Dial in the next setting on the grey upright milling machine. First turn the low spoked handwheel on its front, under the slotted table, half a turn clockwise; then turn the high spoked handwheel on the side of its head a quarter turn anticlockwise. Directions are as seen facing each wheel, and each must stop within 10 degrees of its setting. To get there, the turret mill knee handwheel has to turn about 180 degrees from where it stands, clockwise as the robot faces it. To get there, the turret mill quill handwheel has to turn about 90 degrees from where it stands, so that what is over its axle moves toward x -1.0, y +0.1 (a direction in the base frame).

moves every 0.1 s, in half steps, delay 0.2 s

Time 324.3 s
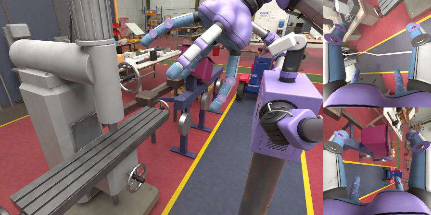C527 R610541651472550582584472546196t500390679i609500679m500609679r391500679 L511534352432573491519529594196t500610679i610500679m500390679r390500679

hold
L497506503502498499500
L493516511505496495500
L484530520511494489500
L480542528516492486500
L474554532520488481500
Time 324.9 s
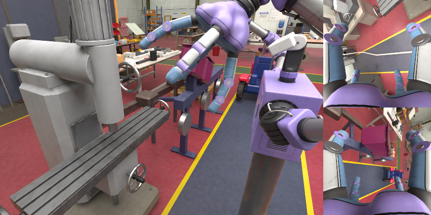C527 R610541650472550582584472546196t500390679i609500679m500609679r391500679 L510536353434575492518526595196t500610679i610500679m500390679r390500679

L473564538523484477500
L472568542523482475500
L476570541523482475500
L479570540523482475500
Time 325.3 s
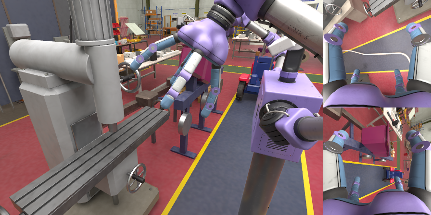C527 R610541650472550582584472546196t500390679i609500679m500609679r391500679 L506547360445583497512511599196t500610679i610500679m500390679r390500679

L479572540521480475500
L479572540522480473500
L483570541522480473500
L483570539521480475500
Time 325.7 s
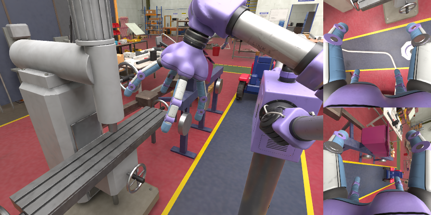C527 R610541650472550582584472546196t500390679i609500679m500609679r391500679 L501564370463593506496492600196t500610679i610500679m500390679r390500679

L483572541521480475500
L483572541521482475500
L483572539521482475500
L484570541523480475500
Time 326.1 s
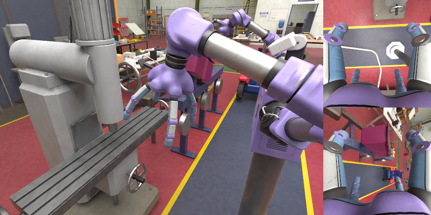C527 R610541651472550582584472546196t500390679i609500679m500609679r391500679 L498579379480597517479479595196t500610679i610500679m500390679r390500679

L484572541523480475500
L484572541523480475500
L483572541523482475500
L482572543523482475500
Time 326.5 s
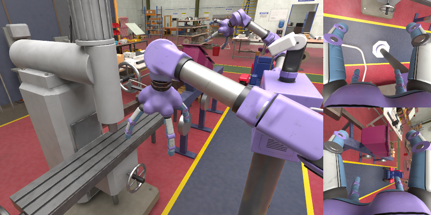C527 R610541651472550582584472546196t500390679i609500679m500609679r391500679 L496595388495595531461470587196t500610679i610500679m500390679r390500679

L482574543523482475500
L484574543523480475500
L484574543523480475500
L484574543523482475500
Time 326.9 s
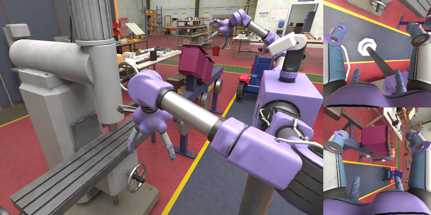C527 R610541651472550582584472546196t500390679i609500679m500609679r391500679 L493608396506589544445466576196t500610679i610500679m500390679r390500679

L485576546523482475500
L484576543523480477500
L484574541523480477500
L485572539524482480500
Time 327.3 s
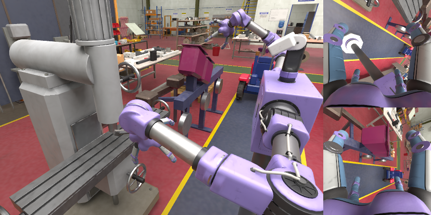C527 R610541651472550582584473546196t500390679i609500679m500609679r391500679 L490625407515577562427466560196t500610679i610500679m500390679r390500679

L484572541524482480500
L484572541522480479500
L486574542523480477500
L489574540521480477500
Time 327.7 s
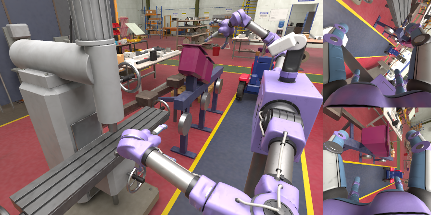C527 R610541651472550582584472546196t500390679i609500679m500609679r391500679 L487640416517562577415470543196t500610679i610500679m500390679r390500679

L489574540520480479500
L487576538520480479500
L489576539522480479500
L490576537523480477500
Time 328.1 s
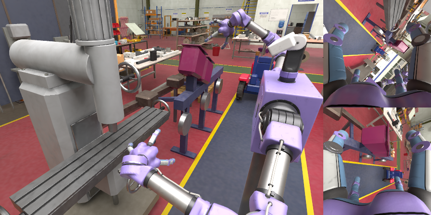C527 R610541651472550582584472546196t500390679i609500679m500609679r391500679 L485653424515548586406479528196t500610679i610500679m500390679r390500679

L492576537521480477500
L492574537521480477500
L492576535520478479500
L492576535521478477500
